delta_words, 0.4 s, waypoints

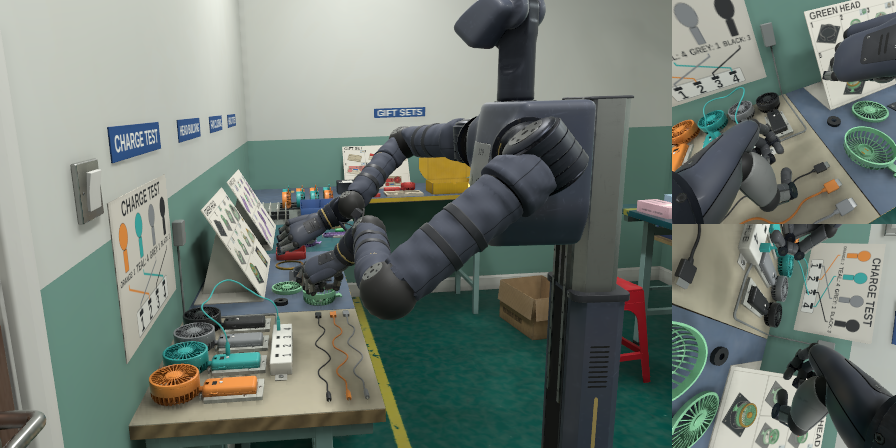R -152 378 1425, -65 58 50, -61 0 -79, 7, tips 18 31 106, 18 63 108, 6 43 74, -10 40 66, -22 39 59. L -53 430 1242, -6 90 43, 100 6 3, 12, tips 17 -28 106, 18 -66 107, 6 -44 74, -10 -40 66, -21 -39 59. Base. Camera 521, -1 21 98, 100 3 0

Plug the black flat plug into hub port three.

R near 1 tipaway 0 close 1t500500500i500500500m500500500r500501500l501500500 L left 3 down 48 away 33 tipaway 7 ccw 3 tipright 4t501499500i500500500m500500500r500500500l499500500 B500500500
